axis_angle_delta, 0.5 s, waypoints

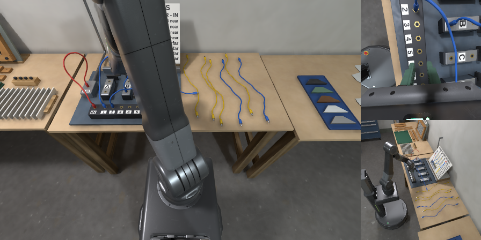R 420 180 952, 15 21 -97, 99 0 16, 26. Base. Head 0 55. Camera -97 1 1514, 57 0 -82, 0 -100 0

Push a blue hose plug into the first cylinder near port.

position: 1.8 -8.0 -0.5; rotation: -0.91 -0.09 0.42 34.8
base: 0.0 0.0 0.0
